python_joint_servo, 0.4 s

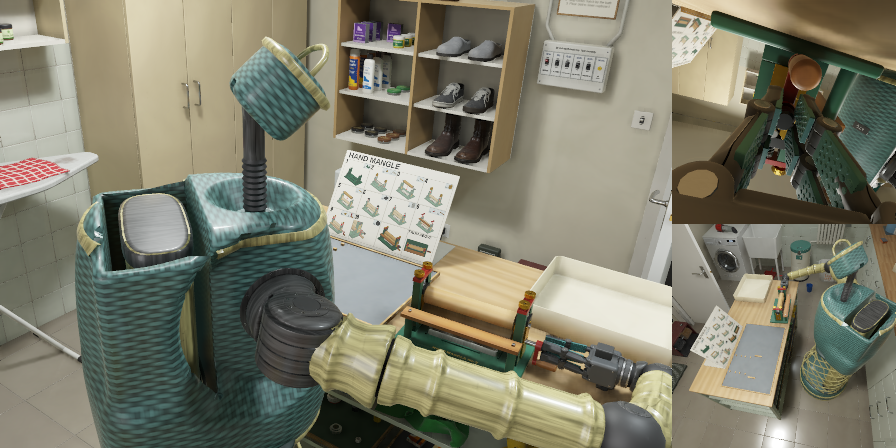R joints 80 37 77 73 -4 -93 70, 729 -84 67, -65 76 0, -76 -65 1, 14. Torso joints 628. Base. Camera -176 -1015 908, 32 85 -41, 94 -34 4
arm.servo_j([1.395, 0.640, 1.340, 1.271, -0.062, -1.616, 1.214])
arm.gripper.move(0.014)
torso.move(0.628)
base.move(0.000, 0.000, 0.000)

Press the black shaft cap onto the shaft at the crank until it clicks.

arm.servo_j([1.396, 0.638, 1.338, 1.266, -0.060, -1.620, 1.213])
arm.gripper.move(0.008)
